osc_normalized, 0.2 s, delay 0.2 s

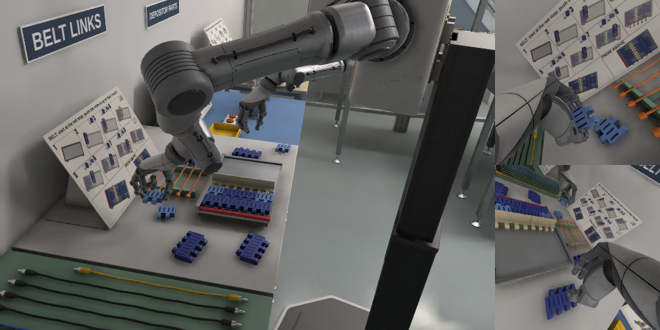R 497 -171 125, -1 1 -100, 58 82 0, 29, tips 15 28 134, 26 73 135, 7 73 135, -11 43 71. L 565 315 89, 4 2 -100, -95 -32 -5, 45, tips 13 -19 134, 26 -80 135, 7 -81 135, -11 -46 60. Base. Camera -55 1087 729, 36 -80 -48, -90 -44 6

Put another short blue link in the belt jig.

[0.026, -0.041, -0.028, 0.000, 0.000, 0.000, 0.45, 0.000, 0.000, 0.000, 0.000, 0.000, 0.000, 0.000, 0.000, 0.000, 0.000, 0.000, 0.000, -0.085, -0.354, 0.026, -0.003, 0.003, -0.018, 0.42, 0.000, 0.000, 0.000, 0.000, 0.000, 0.000, 0.000, 0.000, 0.000, 0.000, 0.000, 0.000, 0.000, 0.000, 0.000]
